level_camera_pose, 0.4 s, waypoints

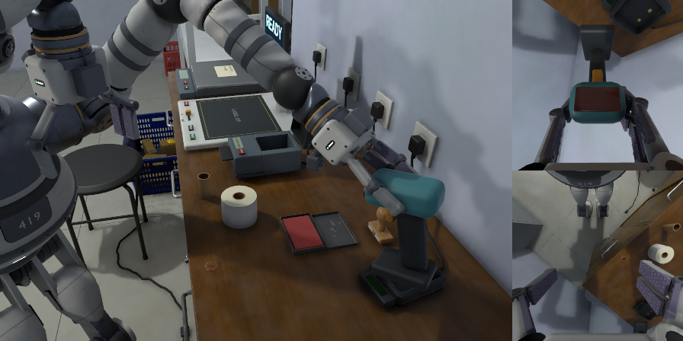R -236 294 492, 0 100 0, 54 0 84, 120. L 213 357 480, 67 50 -55, 59 9 80, 61. Camera 601, 0 55 84, 100 1 0
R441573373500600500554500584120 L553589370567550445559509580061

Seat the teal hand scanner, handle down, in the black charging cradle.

L561594374581557486510509599051
